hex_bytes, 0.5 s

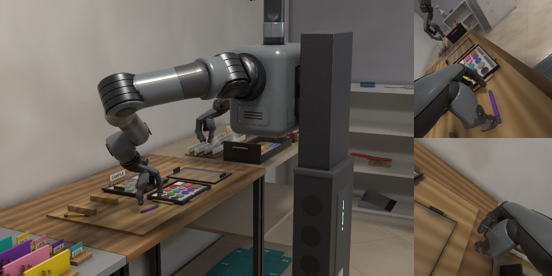R -11 480 2190, 0 100 1, -81 -1 59, 16, tips 17 30 124, 25 63 124, 6 63 124, -13 40 67. L -192 558 1693, 1 100 1, -53 1 -85, 43, tips 17 -6 123, 27 -87 125, 6 -44 75, -13 -40 66. Base. Camera 611, 0 21 98, 100 1 0

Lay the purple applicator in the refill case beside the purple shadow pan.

800800800800800800D4F8008008008008008008008008008008008007E87E992C8027FE7E48E0800800800800800800800800800800800800800800800
